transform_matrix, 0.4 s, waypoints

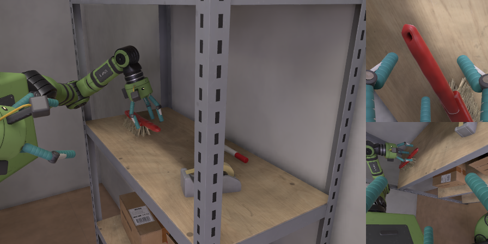R 322 -57 235, 18 91 -38, 86 -34 -39, 102. L 313 465 79, 32 1 -95, -69 -68 -24, 83. Camera 689 -530 462, -24 91 -34, 97 25 0
right matrix: 0.479 0.859 0.180 0.322 0.260 -0.335 0.905 -0.057 0.838 -0.387 -0.385 0.235; gripper: 0.102
left matrix: 0.648 -0.692 0.319 0.313 -0.731 -0.682 0.006 0.465 0.214 -0.237 -0.948 0.079; gripper: 0.083

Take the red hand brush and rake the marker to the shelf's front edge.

right matrix: 0.479 0.859 0.180 0.322 0.260 -0.335 0.905 -0.057 0.838 -0.387 -0.384 0.235
left matrix: 0.647 -0.691 0.322 0.323 -0.731 -0.682 0.006 0.464 0.215 -0.239 -0.947 0.051; gripper: 0.080
